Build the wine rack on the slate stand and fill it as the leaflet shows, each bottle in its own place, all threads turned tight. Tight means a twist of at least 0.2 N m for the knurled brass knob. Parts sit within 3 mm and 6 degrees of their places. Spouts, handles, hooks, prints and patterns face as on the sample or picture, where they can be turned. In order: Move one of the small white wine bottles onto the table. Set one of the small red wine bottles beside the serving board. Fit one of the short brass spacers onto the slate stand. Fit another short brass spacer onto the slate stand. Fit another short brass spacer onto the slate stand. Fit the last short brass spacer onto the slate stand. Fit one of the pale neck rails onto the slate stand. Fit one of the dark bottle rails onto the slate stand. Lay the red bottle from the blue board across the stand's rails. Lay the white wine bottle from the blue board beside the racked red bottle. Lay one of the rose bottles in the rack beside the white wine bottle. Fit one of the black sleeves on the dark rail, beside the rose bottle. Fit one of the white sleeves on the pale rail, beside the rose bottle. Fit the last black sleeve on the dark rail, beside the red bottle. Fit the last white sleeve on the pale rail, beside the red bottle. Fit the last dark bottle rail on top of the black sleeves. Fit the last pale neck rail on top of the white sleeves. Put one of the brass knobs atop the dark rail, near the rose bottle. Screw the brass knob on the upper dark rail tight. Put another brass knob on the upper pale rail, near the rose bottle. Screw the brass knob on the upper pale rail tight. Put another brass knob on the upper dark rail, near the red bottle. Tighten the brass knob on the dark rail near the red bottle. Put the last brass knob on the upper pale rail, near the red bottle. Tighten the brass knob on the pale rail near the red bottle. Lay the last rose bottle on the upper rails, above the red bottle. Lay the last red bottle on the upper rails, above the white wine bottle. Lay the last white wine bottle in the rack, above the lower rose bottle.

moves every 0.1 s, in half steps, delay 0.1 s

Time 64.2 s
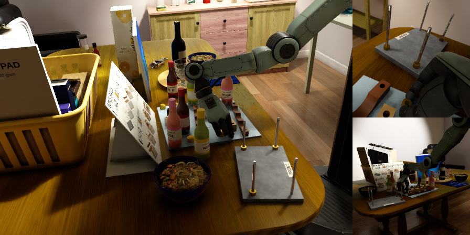C528 R540660511535593507519501402004t521539649i521572651m508553589r487549579e593590543

Rt499509498i501493499m500500496r500500496
Ri501493498m500500496r500500497
Rm500500496r500500497
Rm500500496r500500497
R503502497
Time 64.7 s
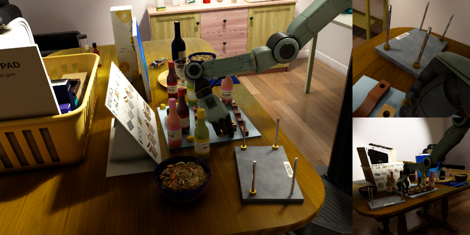C528 R540660511535593507519501402004t521539649i522571650m508553583r487549574e593590543

R502488494498502499500m500500498r500501498
R501468492497506501500
R499446482499514502500t501507498i500495499
R502432470499520502500m500500501
R502422458498528504500t502507498r500500501
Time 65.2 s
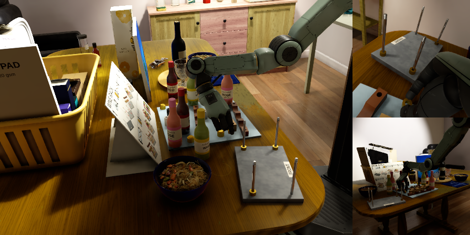C528 R540653508535594505513500401004t519540649i521572651m508553580r487550571e596594543

R503420447497534501500i501493498
R504424439497536501500i501492498
R504428434498536499500t501507498m500500499r500501499
R510438428498536499500
R517450423498536499500
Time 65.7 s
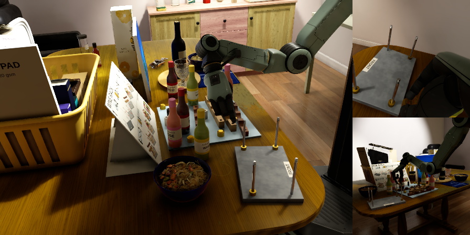C528 R540630491532595492479499402003t520540649i521572651m508553580r487550571e606602539

R526462416498536499500r500500499
R534472412499536497500
R541482411499536497500
R544488410498536499500
R546494411498536499500
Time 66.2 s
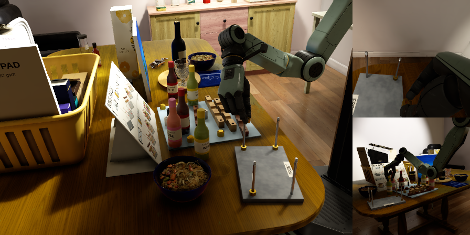C528 R549622467528594481446499416003t520540649i521572651m508553580r487551570e619608531

R548498410499534497500
R550500410499534497500
R550502410498534499500
R547506418498532499500
R543508427498528499500
